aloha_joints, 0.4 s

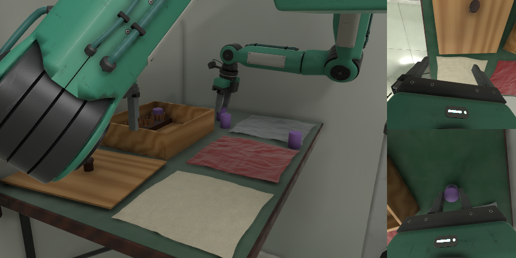R joints 4 33 -5 93 31 -83 10, 520 -438 49, 18 -1 -98, -7 -100 0, 37. L joints 17 41 -42 123 43 -103 53, 407 216 151, 0 0 -100, 0 -100 0, 110. Torso joints 785. Base. Camera -95 666 371, 53 -79 -31, -83 -56 1
[0.299, 0.708, -0.735, 2.145, 0.744, -1.800, 0.932, 1.00, 0.062, 0.572, -0.091, 1.630, 0.548, -1.453, 0.183, 0.34, 0.785, 0.000, 0.000, 0.000]

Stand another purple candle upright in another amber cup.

[0.299, 0.709, -0.735, 2.146, 0.743, -1.799, 0.932, 1.00, 0.054, 0.588, -0.076, 1.685, 0.563, -1.498, 0.200, 0.32, 0.785, 0.000, 0.000, 0.000]
